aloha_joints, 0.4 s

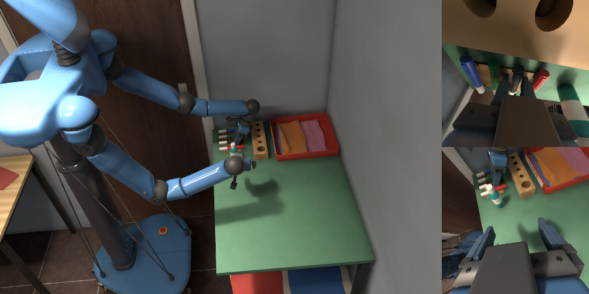R joints -6 20 89 43 -92 -64, 580 -9 928, 14 70 -71, 98 -19 0, 94. L joints 6 42 38 -3 -105 -6, 559 276 803, -42 0 -91, 0 -100 0, 27. Torso joints 677. Base. Camera 582 -1230 2217, -5 72 -69, 99 -4 -11
[0.106, 0.730, 0.669, -0.047, -1.830, -0.110, 0.29, -0.109, 0.357, 1.554, 0.743, -1.608, -1.122, 1.00, 0.677, 0.000, 0.000, 0.000]

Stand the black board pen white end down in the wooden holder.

[0.105, 0.742, 0.638, -0.048, -1.818, -0.108, 0.20, -0.109, 0.359, 1.551, 0.743, -1.608, -1.122, 1.00, 0.677, 0.000, 0.000, 0.000]
